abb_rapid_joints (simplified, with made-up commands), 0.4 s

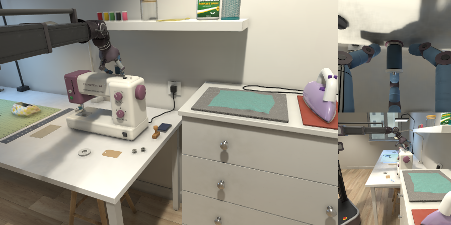R joints -54 158 192 0 -52 -60, 603 759 320, 36 49 -79, -47 83 31, 52, tips 0 -34 147, 29 17 147, -29 17 147. Torso joints 784. Camera 411 -395 579, 34 85 -40, 93 -38 -2
MoveAbsJ [-53.9,157.5,191.5,0.1,-52.3,-60.0], v10, fine, tool0;
g_MoveTo 51.9;
Set_thumb [0.0,-34.0,146.9];
Set_index [29.4,16.8,146.8];
Set_middle [-29.5,16.8,146.8];
Set_torso [784.5];

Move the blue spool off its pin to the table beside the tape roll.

g_MoveTo 22.9;
Set_thumb [0.0,-20.1,146.5];
Set_index [18.2,10.8,146.4];
Set_middle [-18.2,10.8,146.4];
